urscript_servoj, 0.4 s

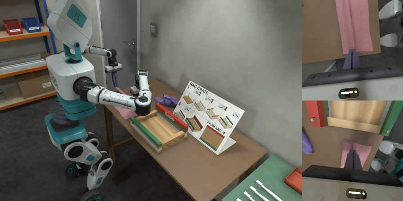R joints 83 56 -81 117 -86 87 -31, 400 -191 84, -2 18 -98, -100 -2 2, 3. L joints 85 47 -83 115 93 -85 -21, 403 137 84, -1 -18 -98, -100 -2 1, 2. Torso joints 304. Base. Camera -269 -1211 941, 51 66 -56, 81 -59 4
servoj([1.4529, 0.9737, -1.4128, 2.0345, -1.4994, 1.5101, -0.5347]) # right
rq_move(250) # right
servoj([1.4824, 0.8159, -1.4491, 2.0121, 1.6164, -1.4868, -0.3610]) # left
rq_move(250) # left
set_torso([0.304])
set_base([0.000, 0.000, 0.0000])

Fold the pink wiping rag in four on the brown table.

servoj([1.3816, 1.0880, -1.4743, 2.2945, -1.5926, 1.4220, -0.3941]) # right
rq_move(244) # right
servoj([1.4164, 0.9157, -1.5141, 2.2663, 1.5164, -1.4140, -0.2096]) # left
rq_move(244) # left
set_torso([0.305])
